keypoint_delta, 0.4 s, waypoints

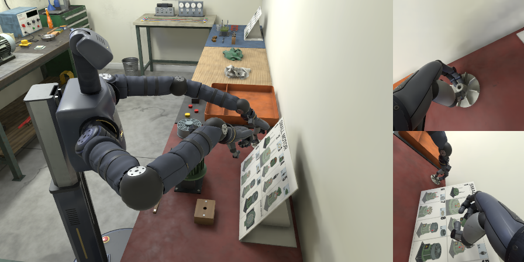R 154 631 853, 34 94 8, 49 -24 84, 10, tips 17 29 106, 18 64 108, 7 43 74, -10 41 66, -22 39 60. L 311 847 1230, 0 100 0, -99 0 -12, 14, tips 15 -33 123, 24 -62 125, 6 -62 124, -10 -40 59, -21 -40 54. Base. Camera 873, -1 54 84, 100 1 0

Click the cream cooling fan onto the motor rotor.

R500500500t500499501i500500500m500500500r500500500l500500499 L496469498514501501486501498t501483494i498511496m500507497r499498496l500499497 B500500500
